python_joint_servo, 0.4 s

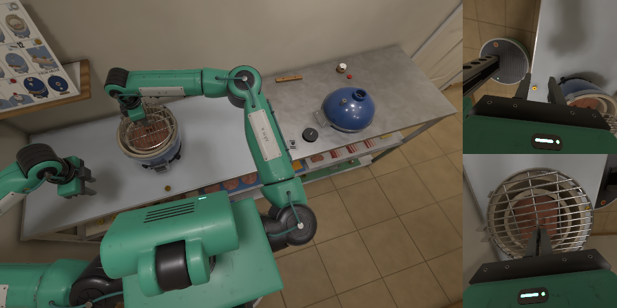R joints 107 1 -95 75 -72 89 -24, 581 114 234, 0 0 -100, -99 -12 0, 5. L joints 123 73 -99 135 -68 99 -26, 370 313 252, 0 0 -100, 100 1 0, 35. Torso joints 577. Base. Camera 45 -76 940, 40 -11 -91, -29 -96 -1
right.servo_j([1.867, 0.018, -1.666, 1.316, -1.264, 1.559, -0.412])
right.gripper.move(0.005)
left.servo_j([2.144, 1.276, -1.730, 2.362, -1.179, 1.730, -0.462])
left.gripper.move(0.035)
torso.move(0.577)
base.move(0.000, 0.000, 0.000)

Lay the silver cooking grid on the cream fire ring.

right.servo_j([1.844, -0.028, -1.689, 1.272, -1.280, 1.527, -0.299])
right.gripper.move(0.000)
left.servo_j([2.143, 1.276, -1.730, 2.364, -1.179, 1.729, -0.460])
